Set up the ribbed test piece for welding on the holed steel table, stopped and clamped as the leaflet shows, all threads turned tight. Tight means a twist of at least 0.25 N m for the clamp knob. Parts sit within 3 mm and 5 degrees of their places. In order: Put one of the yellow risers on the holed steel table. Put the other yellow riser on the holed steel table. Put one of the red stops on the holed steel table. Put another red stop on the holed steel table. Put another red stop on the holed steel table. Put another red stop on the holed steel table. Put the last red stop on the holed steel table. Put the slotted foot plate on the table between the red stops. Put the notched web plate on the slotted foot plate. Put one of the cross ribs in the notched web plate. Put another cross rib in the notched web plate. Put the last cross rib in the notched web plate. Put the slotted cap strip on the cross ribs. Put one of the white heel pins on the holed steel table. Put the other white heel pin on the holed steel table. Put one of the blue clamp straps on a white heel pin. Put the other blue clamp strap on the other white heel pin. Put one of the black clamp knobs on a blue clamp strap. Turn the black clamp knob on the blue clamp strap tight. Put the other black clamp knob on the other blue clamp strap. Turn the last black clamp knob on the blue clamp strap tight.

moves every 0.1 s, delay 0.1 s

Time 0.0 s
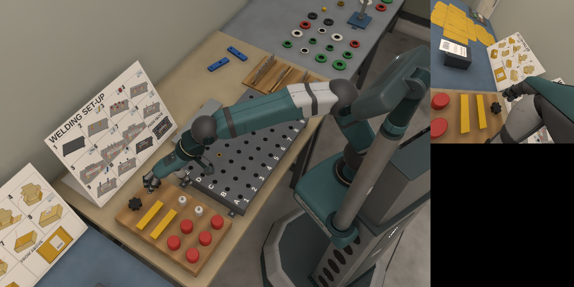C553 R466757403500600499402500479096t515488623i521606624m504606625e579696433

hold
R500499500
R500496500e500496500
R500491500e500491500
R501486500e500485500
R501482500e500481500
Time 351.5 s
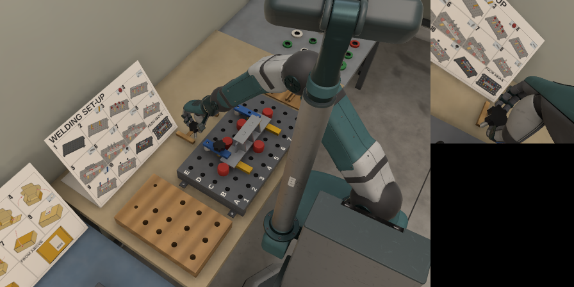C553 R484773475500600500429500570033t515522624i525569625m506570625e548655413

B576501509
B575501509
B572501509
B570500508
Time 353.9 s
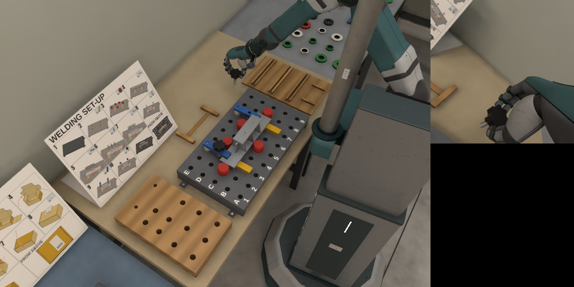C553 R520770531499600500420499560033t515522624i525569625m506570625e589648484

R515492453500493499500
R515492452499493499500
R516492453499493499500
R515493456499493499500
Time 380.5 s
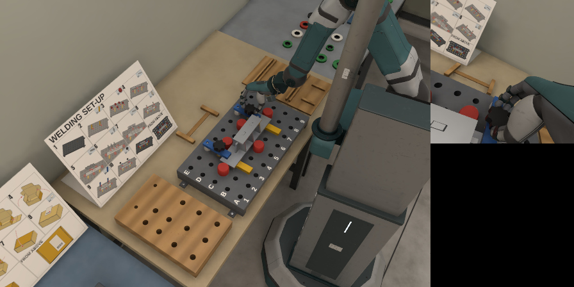C553 R531780498483597484431499572032t510525623i525571626m506572625e587646475

hold
Rt511517496i497490497m500491498
Rt502503500i499498500m500498500
Rt500498500i500502500m500502500
Rt500496500i500504500m500504500
Rt501492500i500508500m500508500
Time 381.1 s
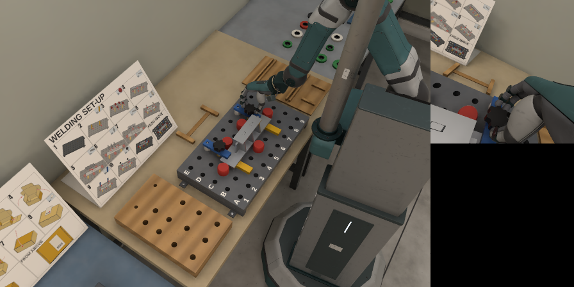C553 R531780499482597484431499573037t510522624i525573626m506574625e587646476

Rt503491500i499507499
Rt504494500i499504499m500502500
Rt504498500
R500500500501498499500i499499500
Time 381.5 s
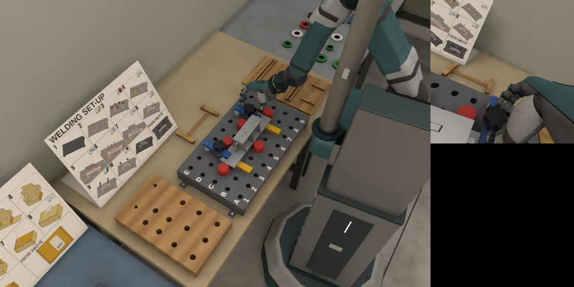C553 R532780499482597484432499573050t514514624i525579625m506579625e587646476

R500499500503494497500
R499499499506490494500
R498499499508486493500
R498500498509485493500
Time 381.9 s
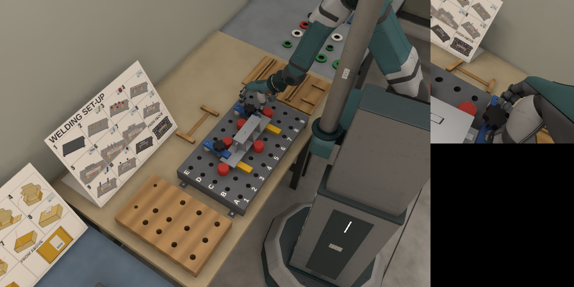C553 R532780499491599489423500564049t515515624i524579625m506578625e587645475

R498499498509484494500
R499500498509484494500
R499500498510484495500
R499500498510484495500
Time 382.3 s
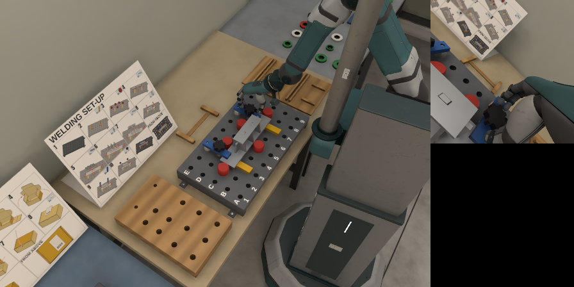C553 R531780499499600500412499547049t515515624i524578625m506578625e587645474

R499500498510484496500
R500500497510485497500
R500500497510486497500
R500500498509488498500
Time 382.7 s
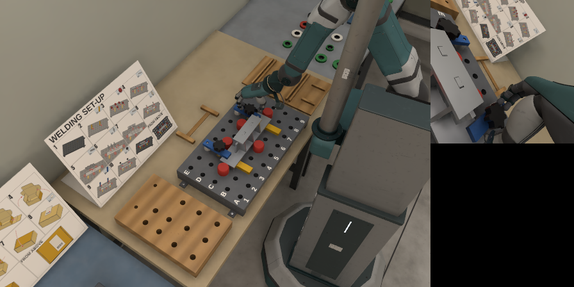C553 R531780499503599515403499526049t515515624i524578625m506578625e587645473

R500500498507490498500
R500500499505494499500
R500500499502497500500
hold
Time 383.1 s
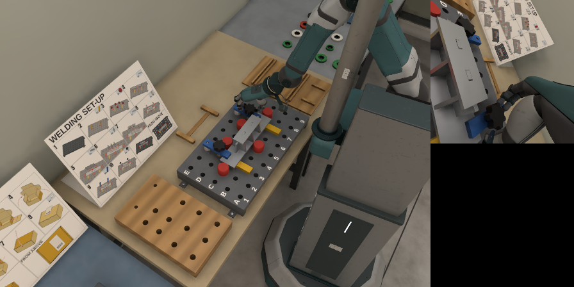C553 R531779499503597524401499514049t515515624i524578625m506578625e586645473

hold
Rt500505500i500495500m500496500
hold
Rm500496500
Rt500504500i500501500m500496500
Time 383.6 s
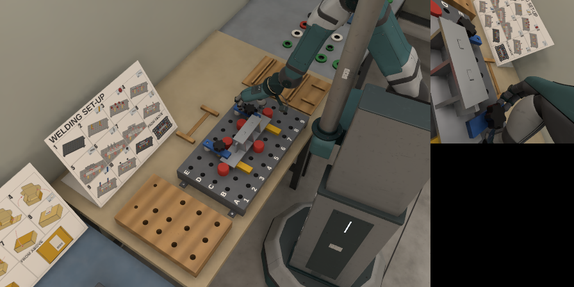C553 R531780499503597524401499514043t515518624i524576625m506576625e586645473

Ri500501500m500496500
Rm500496500
Rt500503500m500501500
hold
Rt500503500
Rt500501500i500498500m500497500
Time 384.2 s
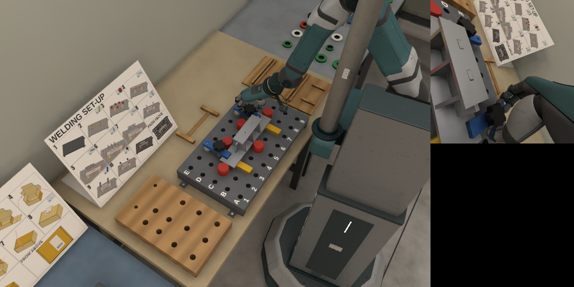C553 R531780499503597524401499514037t515523624i524576625m506573625e586645473

Rt501512497i499493499m500492498
Rt502522494i499488498m500487496
R500500501499502500500t503527491i499486497m500487495
R500499501496506501500i499486497m500486496
R500499502492511501500t502526492
R500499502490514502500t503526492
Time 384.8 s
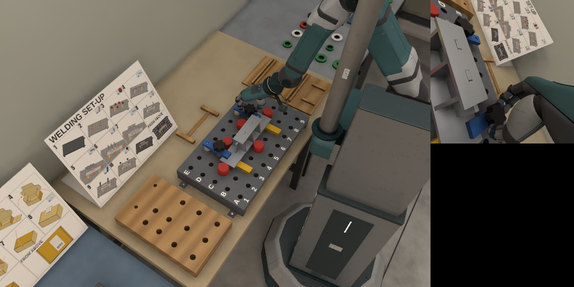C553 R531780499503598522401499517033t515525623i525574625m506571625e586645473

R501499503490515503500
R501499503490516504500
R502499503489517504500t508527491
R502499504490517505500
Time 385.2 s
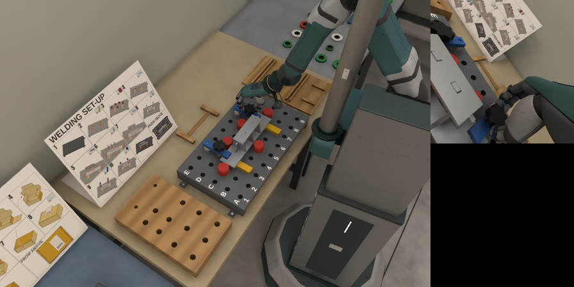C553 R531780499501600505408499539032t509525623i525572625m507571625e587645474

R503499504490517505500t512527491m499486495
R502499503490517506500
R502500503491516506500t515526491i497489497
R503500503492515507500
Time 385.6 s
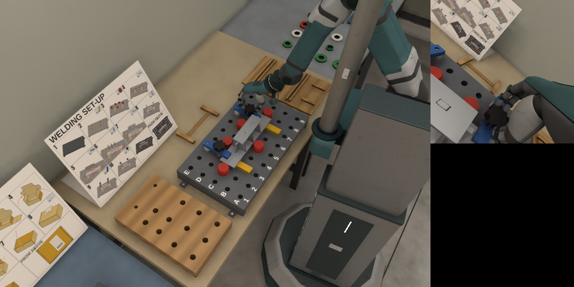C553 R531780499494600493418500557030t506526623i526571625m507571625e587645475

R503500503493513506500t519526492
R503500503494511505500
R502500503496508504500t522525492i496487497m498486495
hold
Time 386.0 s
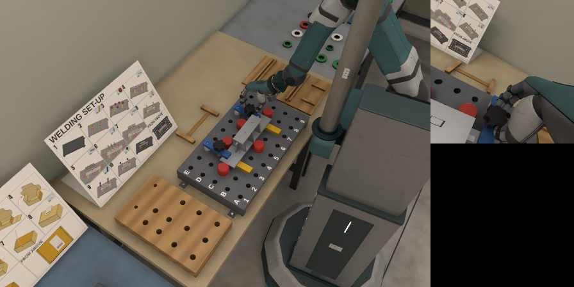C553 R532780499484598485429500571029t505528622i525572625m507571625e587645476

hold
Rt522525492
hold
R499500499500500500500
R499500499
hold
